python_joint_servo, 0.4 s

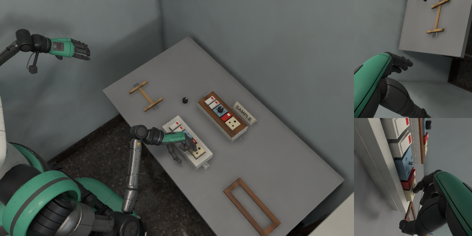R joints 18 24 -21 112 -32 -99 12, 477 -347 61, -16 -72 -68, 96 -26 5, 40, tips 15 10 124, 13 86 125, 6 44 74, -10 40 66, -21 39 59. L joints 33 57 -15 119 61 -73 -27, 516 266 182, 34 24 -91, -59 81 -1, 96, tips 15 12 123, 21 -106 124, 4 -106 125, -13 -107 122, -28 -104 102. Torso joints 246. Base. Camera 144 -610 1169, 35 31 -88, 60 -80 -5
right.servo_j([0.314, 0.425, -0.364, 1.948, -0.551, -1.722, 0.206])
right.gripper.move(0.040)
right.move_thumb(0.015, 0.010, 0.124)
right.move_index(0.013, 0.086, 0.125)
right.move_middle(0.006, 0.044, 0.074)
right.move_ring(-0.010, 0.040, 0.066)
right.move_little(-0.021, 0.039, 0.059)
left.servo_j([0.575, 1.000, -0.256, 2.082, 1.073, -1.275, -0.465])
left.gripper.move(0.096)
left.move_thumb(0.015, 0.012, 0.123)
left.move_index(0.021, -0.106, 0.124)
left.move_middle(0.004, -0.106, 0.125)
left.move_ring(-0.013, -0.107, 0.122)
left.move_little(-0.028, -0.104, 0.102)
torso.move(0.246)
base.move(0.000, 0.000, 0.000)

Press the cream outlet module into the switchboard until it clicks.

right.servo_j([0.200, 0.531, -0.054, 2.064, -0.250, -1.588, 0.173])
right.gripper.move(0.069)
right.move_thumb(0.015, -0.011, 0.124)
right.move_index(0.018, 0.104, 0.124)
right.move_middle(0.007, 0.043, 0.074)
left.servo_j([0.574, 1.002, -0.254, 2.083, 1.075, -1.275, -0.465])
